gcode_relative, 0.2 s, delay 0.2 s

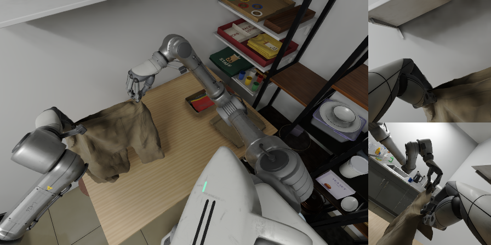R 611 -105 532, 0 45 -89, 1 89 45, 0, tips 17 40 135, 30 54 136, 7 57 137, -11 51 132. L 612 135 545, 30 -23 -93, -95 -5 -30, 0, tips 17 -39 135, 19 -55 135, 8 -52 136, -12 -51 132. Base. Camera 114 52 1087, 44 -34 -83, -60 -80 2

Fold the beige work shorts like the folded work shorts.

T1 G91 G1 X2.4 Y2.9 Z-16.5 A2.2 B0.0 C-0.5 S0.0
T2 G91 G1 X3.1 Y-8.5 Z7.9
